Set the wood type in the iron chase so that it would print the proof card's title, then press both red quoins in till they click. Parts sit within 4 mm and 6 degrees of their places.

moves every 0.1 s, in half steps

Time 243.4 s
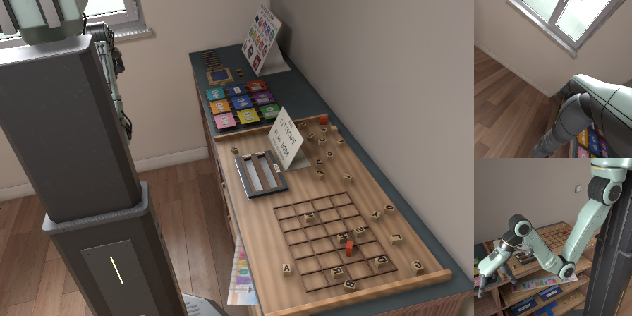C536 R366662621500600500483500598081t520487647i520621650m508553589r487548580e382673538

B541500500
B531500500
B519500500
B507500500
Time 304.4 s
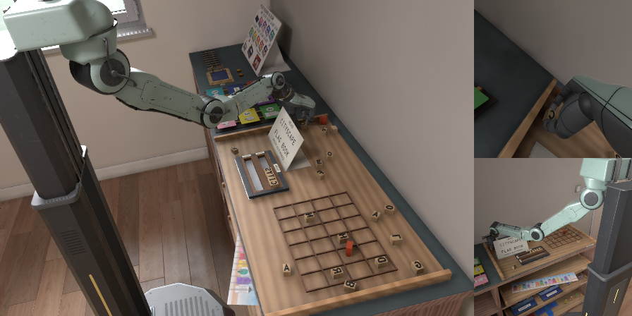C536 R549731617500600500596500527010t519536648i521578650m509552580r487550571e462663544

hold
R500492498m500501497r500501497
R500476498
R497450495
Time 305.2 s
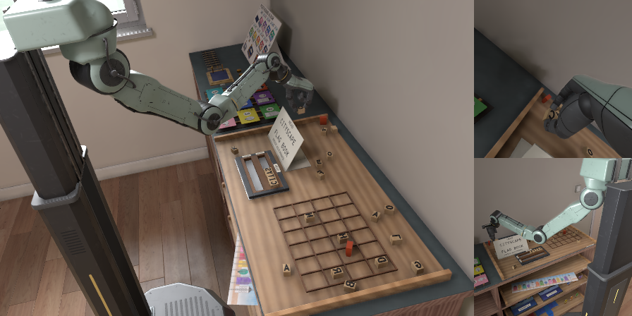C536 R546706612501600501596499526011t519536648i521578650m509554576r487552568e459667541

R469414452
R463426441
R457438430498502502500
R452452423498504502500
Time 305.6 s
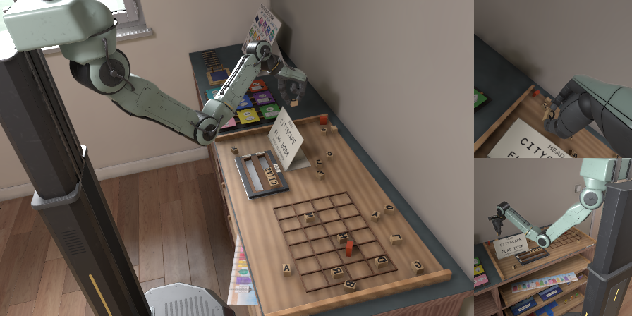C536 R538690599501600501597499525011t519536648i521578650m509554576r487552568e455673535

R449466419
R445482414498502502500
R446496412498504502500
R445510414
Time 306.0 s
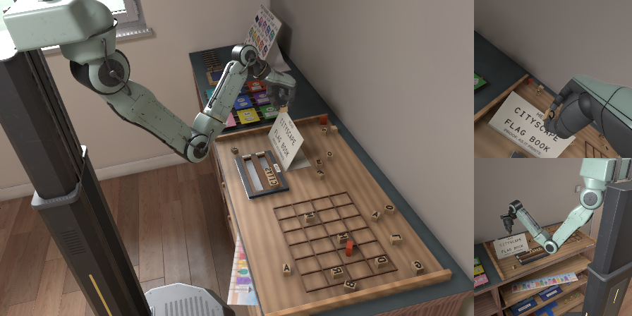C536 R526687580501600501597498523011t519536648i521578650m509554576r487552568e448682525

R445524414497502504500
R447538416497504504500
R452550423
R457562430
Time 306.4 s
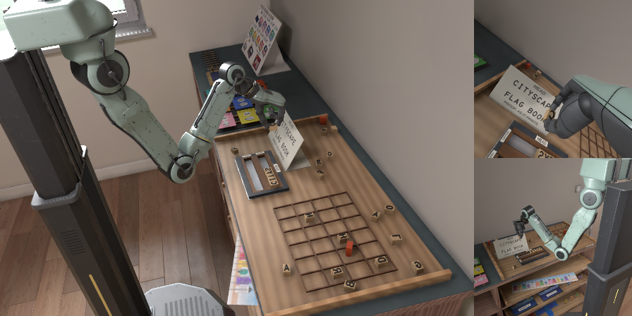C536 R515696562500600500598499521011t519536648i521578650m509554576r487552568e435691511

R460572437500502502500
R466582448
R474592459498502500500
R484588475
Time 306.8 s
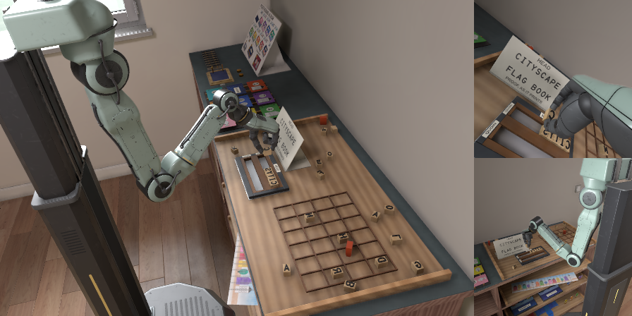C536 R508715552500600500598500520011t519536648i521578650m509554576r487552568e419696497

R492572489
R497546495
R498518498
hold
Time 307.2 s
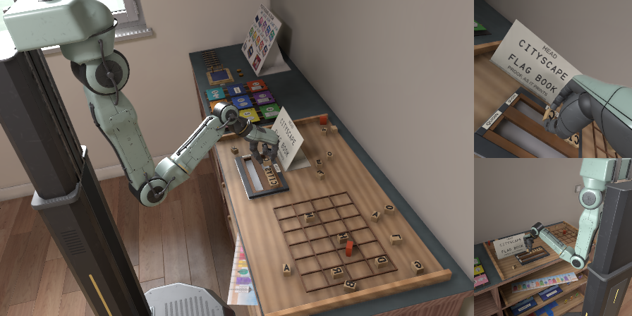C536 R507723551500600500598500520011t519536648i521578650m509554576r487552568e414697493

R500500500
hold
R500506500500502500500
R496514499500506500500
R494520499500506500500
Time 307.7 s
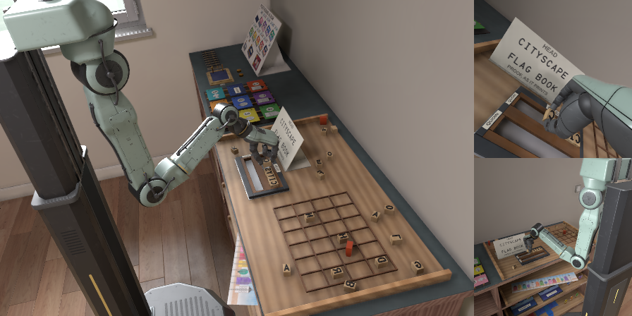C536 R507725551500600500598500517011t519536648i521578650m509554576r487552568e413697493

R498520500
R500516500
R501510496
R501506496
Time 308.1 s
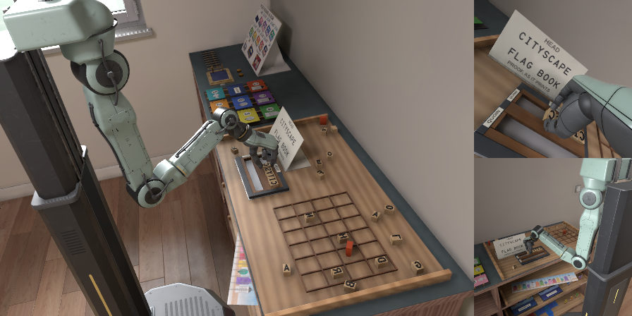C536 R507728550500600500599500516011t519536648i521578650m509554576r487552568e412697492

R501502496
R501500496
hold
hold
